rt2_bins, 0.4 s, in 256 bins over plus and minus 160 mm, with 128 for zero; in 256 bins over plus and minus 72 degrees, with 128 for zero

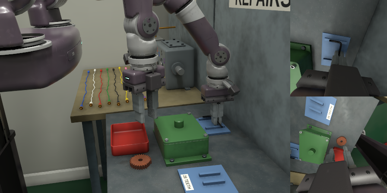R 305 -76 146, -1 0 -100, -86 -51 1, 30. L 560 99 24, 0 0 -100, 100 1 0, 5. Base. Camera 239 -709 428, 10 93 -34, 99 -12 -6

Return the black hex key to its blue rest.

0 128 128 128 128 128 128 173 128 128 128 128 128 128 196 128 128 128
